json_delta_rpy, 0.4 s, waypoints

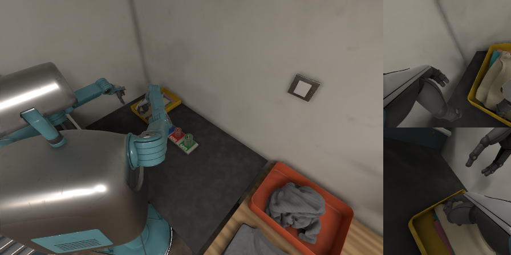R 618 -161 28, -12 -13 -98, 51 84 -17, 0, tips 32 78 94, 29 110 121, 5 40 64. L 687 -17 128, 6 -19 -98, -99 -14 -3, 70, tips 15 -5 124, 22 -89 125, 4 -89 125. Base. Camera -279 -326 903, 64 -10 -76, -15 -99 1

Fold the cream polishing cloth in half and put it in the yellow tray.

{"right": {"position": {"x": -2.6, "y": -2.5, "z": -0.7}, "rotation": {"roll": 0.0, "pitch": 0.1, "yaw": 0.0}, "thumb": {"thumb_x": -0.1, "thumb_y": -0.1, "thumb_z": 0.0}, "index": {"index_x": -0.1, "index_y": 0.2, "index_z": -0.5}, "middle": {"middle_x": 0.0, "middle_y": 0.0, "middle_z": -0.1}}, "left": {"position": {"x": 0.0, "y": 0.1, "z": -0.1}, "thumb": {"thumb_x": 0.1, "thumb_y": 0.4, "thumb_z": 0.0}, "index": {"index_x": 0.0, "index_y": -0.2, "index_z": 0.0}, "middle": {"middle_x": 0.1, "middle_y": -0.2, "middle_z": 0.0}}, "base": {"forward": -0.1, "left": -0.1, "turn_left": 0.0}}
